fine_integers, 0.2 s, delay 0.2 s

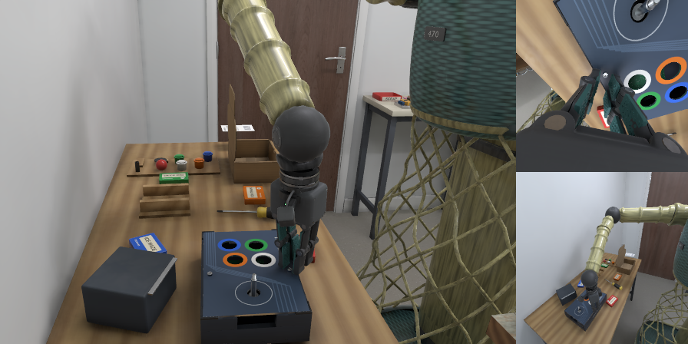R 604 201 83, -6 -5 -100, 54 -84 1, 18. Base. Camera 894 747 495, -33 -86 -38, -94 35 3
60421,20131,8290,29866,8790,-1102,1756,0,0,0

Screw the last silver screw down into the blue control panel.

61365,19460,8315,24846,18392,-906,1758,6,0,-3
